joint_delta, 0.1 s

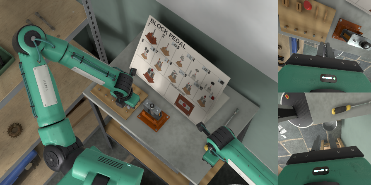R joints 122 41 -110 127 -69 77 -11, 425 -144 203, -1 1 -100, 100 0 -1, 29. L joints -41 131 27 136 98 -54 75, 402 275 97, 1 0 -100, 14 -99 0, 9. Torso joints 605. Base. Camera -24 -319 1857, 26 31 -91, 65 -75 -7

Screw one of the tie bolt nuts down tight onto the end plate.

R500499500499500500500500 L533530543485586476616491 B500500500
